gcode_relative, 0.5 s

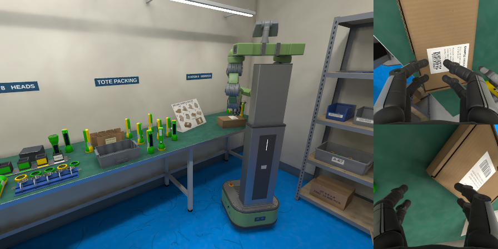R 571 -56 113, -17 20 -96, -69 67 27, 94, tips 18 -64 147, 18 46 149, -18 55 148, -18 -64 147. L 423 17 137, 13 -1 -99, 99 -11 13, 28, tips 19 22 147, 18 -23 147, -18 -22 147, -18 22 146. Base. Camera -1366 804 654, 94 -13 -32, -14 -99 -1

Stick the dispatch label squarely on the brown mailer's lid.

T1 G91 G1 X-49.0 Y-35.4 Z38.6 A-4.4 B-6.9 C15.4 S112.1
T1 M100 (index) 0.0 11.1 -1.7
T1 M100 (middle) 0.0 2.9 -0.8
T2 G91 G1 X25.1 Y2.9 Z-22.5 A0.3 B6.8 C6.6 S28.6
